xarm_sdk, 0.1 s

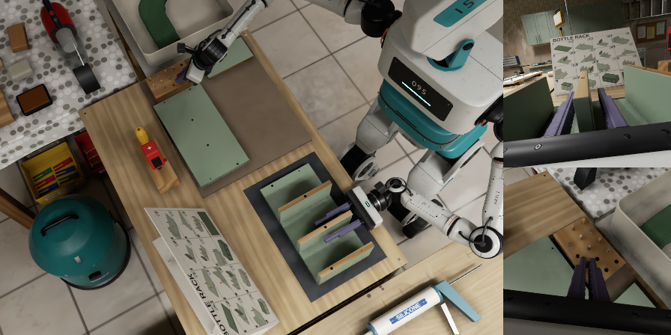R 516 -646 64, 31 -48 -82, -84 -55 0, 6. L 536 67 75, 98 -21 0, -21 -98 0, 44. Base. Camera 937 314 1628, -22 -32 -92, -75 66 -5
right.set_servo_cartesian([515.8, -645.7, 64.2, 179.9, -34.9, -56.7])
right.set_gripper_position(41)
left.set_servo_cartesian([536.4, 66.6, 75.1, 83.6, -89.9, 84.2])
left.set_gripper_position(290)
base.move(0.0, 0.0, 0.0)

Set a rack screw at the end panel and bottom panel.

right.set_servo_cartesian([516.0, -646.0, 64.1, 179.9, -34.9, -56.7])
right.set_gripper_position(2)
left.set_servo_cartesian([536.3, 66.7, 62.9, 138.8, -89.9, 29.1])
base.move(0.3, -0.1, 0.0)
